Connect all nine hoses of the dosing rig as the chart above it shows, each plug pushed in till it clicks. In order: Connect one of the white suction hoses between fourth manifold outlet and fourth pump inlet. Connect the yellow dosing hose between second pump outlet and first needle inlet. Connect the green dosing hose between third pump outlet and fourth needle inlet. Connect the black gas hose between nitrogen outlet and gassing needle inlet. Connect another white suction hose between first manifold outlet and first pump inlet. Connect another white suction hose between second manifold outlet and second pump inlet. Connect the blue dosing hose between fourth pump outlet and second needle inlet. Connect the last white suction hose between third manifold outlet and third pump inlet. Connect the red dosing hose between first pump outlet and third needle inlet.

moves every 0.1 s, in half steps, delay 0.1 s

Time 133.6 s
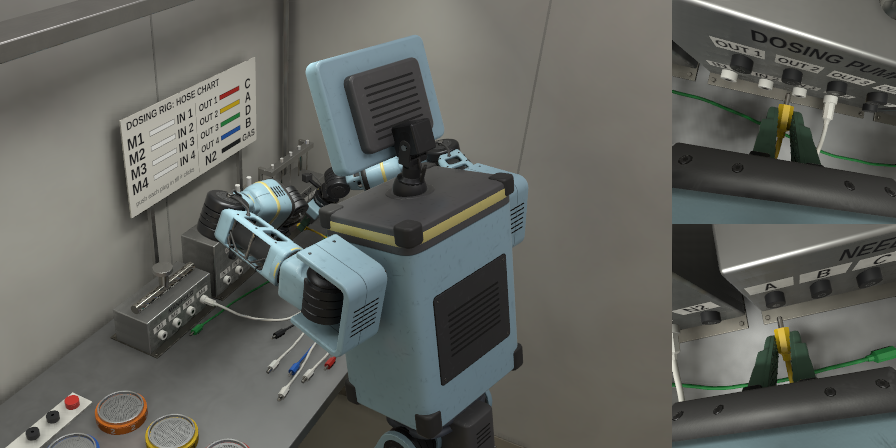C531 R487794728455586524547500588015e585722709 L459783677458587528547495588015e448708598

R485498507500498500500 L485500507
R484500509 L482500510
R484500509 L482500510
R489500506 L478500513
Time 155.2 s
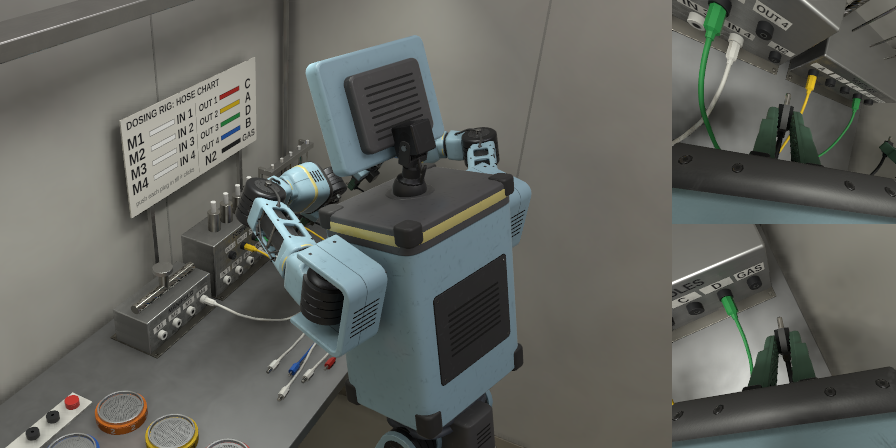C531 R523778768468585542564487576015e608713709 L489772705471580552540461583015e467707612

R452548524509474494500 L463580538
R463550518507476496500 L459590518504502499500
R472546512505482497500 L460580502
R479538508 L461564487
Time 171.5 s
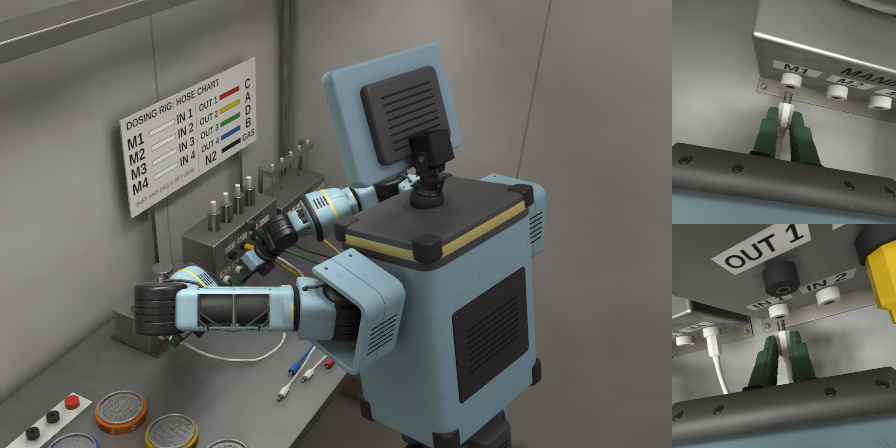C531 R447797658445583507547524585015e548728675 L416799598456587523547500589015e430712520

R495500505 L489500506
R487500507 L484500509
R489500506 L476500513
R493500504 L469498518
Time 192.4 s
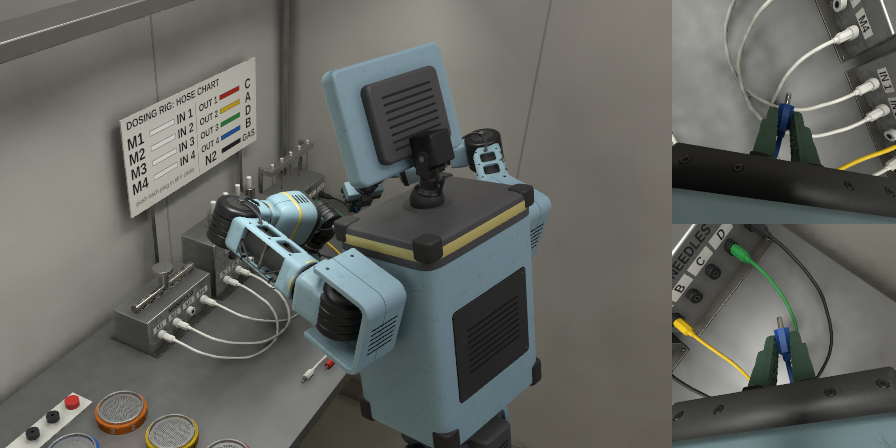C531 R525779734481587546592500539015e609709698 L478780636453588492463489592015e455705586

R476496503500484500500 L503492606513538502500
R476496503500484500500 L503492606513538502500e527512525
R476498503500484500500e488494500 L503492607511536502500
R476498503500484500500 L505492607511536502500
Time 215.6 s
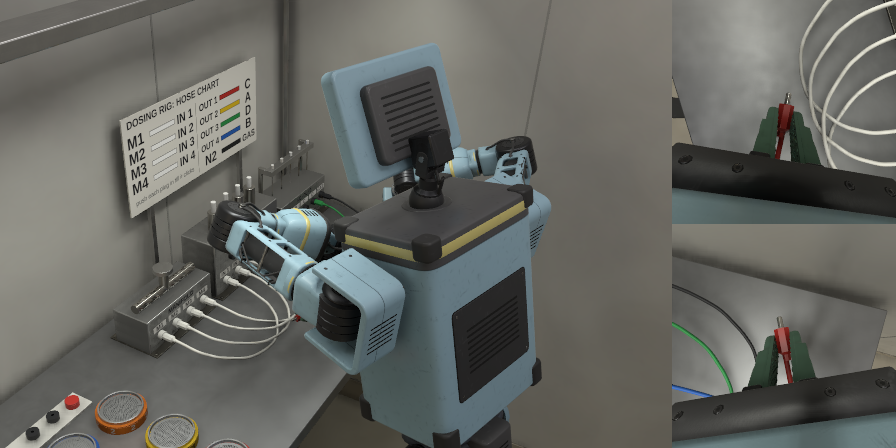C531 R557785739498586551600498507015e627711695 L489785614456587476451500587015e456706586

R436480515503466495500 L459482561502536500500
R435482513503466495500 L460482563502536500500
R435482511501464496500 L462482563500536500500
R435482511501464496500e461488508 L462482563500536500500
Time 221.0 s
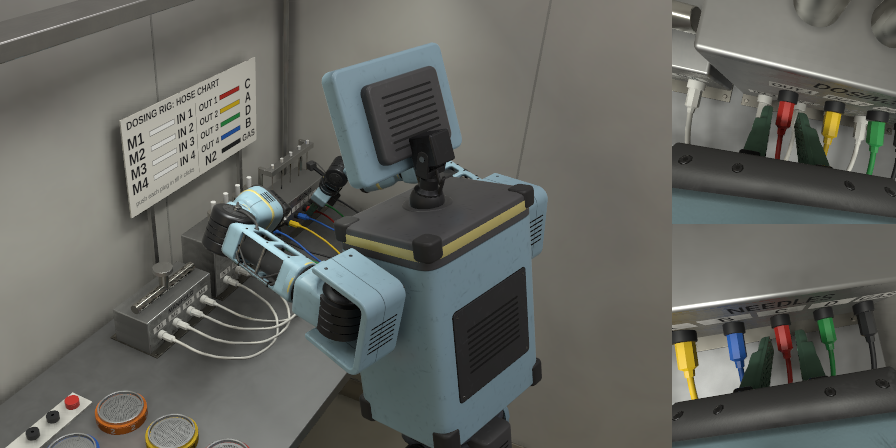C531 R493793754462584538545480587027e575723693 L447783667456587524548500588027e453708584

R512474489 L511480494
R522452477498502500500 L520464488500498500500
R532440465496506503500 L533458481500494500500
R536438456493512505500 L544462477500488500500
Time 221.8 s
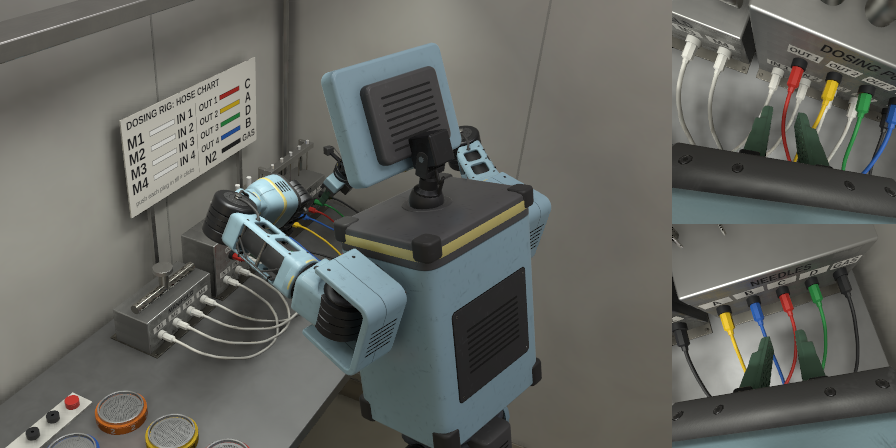C531 R506774739463586536561493579027e597707698 L462772658453587516531500595027e454700584

R522476467489518506500 L535492481500484502500
R514486479493512504500 L522496487498490500500
L509500494
R500498498498502500500 L502500500
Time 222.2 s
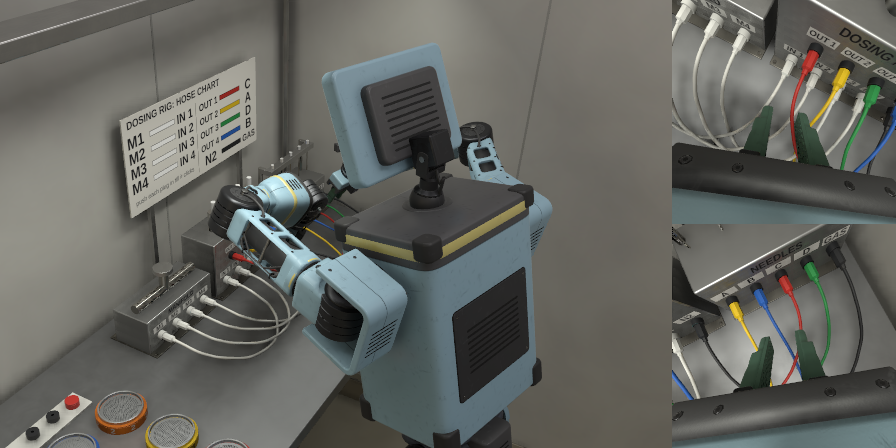C531 R509771734464587534568499573027e602705698 L467771655451587512523500597027e456699586

hold
hold
hold
hold
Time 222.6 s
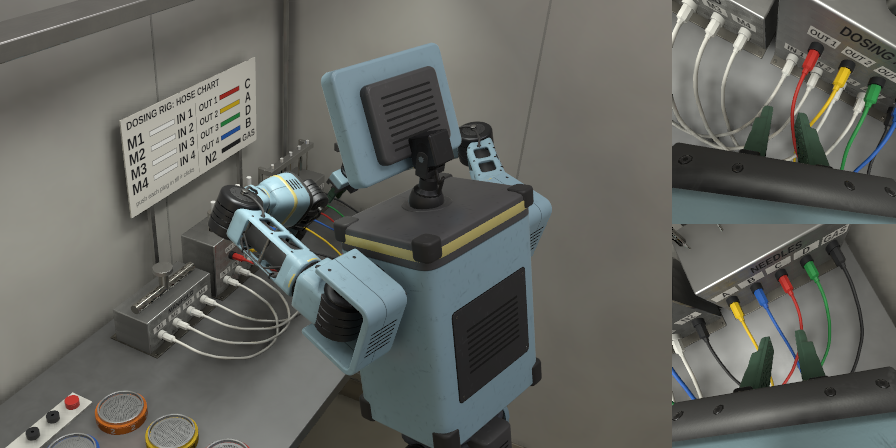C531 R509771734464587534568500573027e602705698 L467771655451587511523500597027e457699586

hold
hold
hold
hold
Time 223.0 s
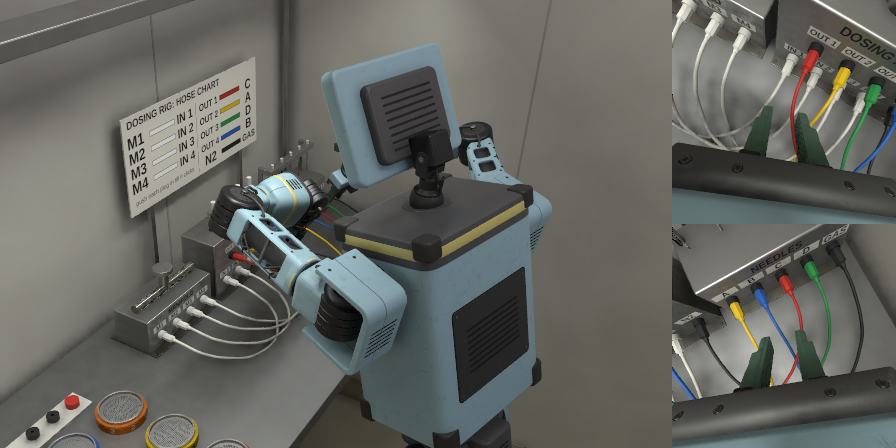C531 R509771734464587534568500573027e602705698 L467771655451587511524500597027e457699586

hold
hold
hold
hold
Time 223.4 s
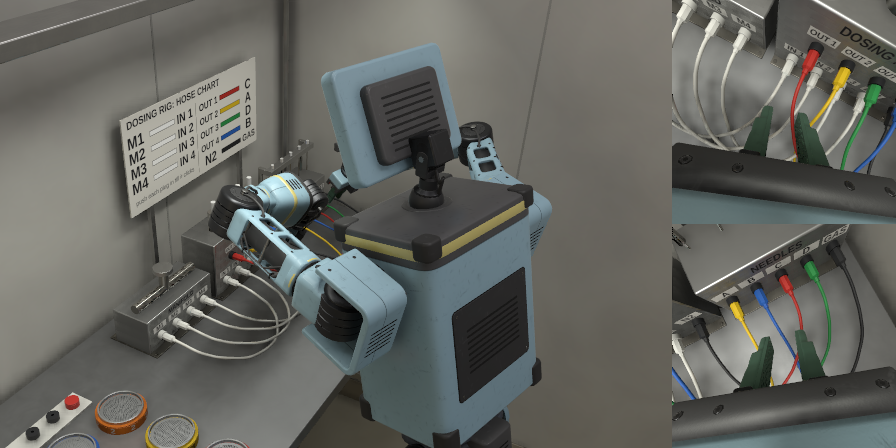C531 R509771734464587534568500573027e602705698 L467771655451587511524500597027e457699586

done
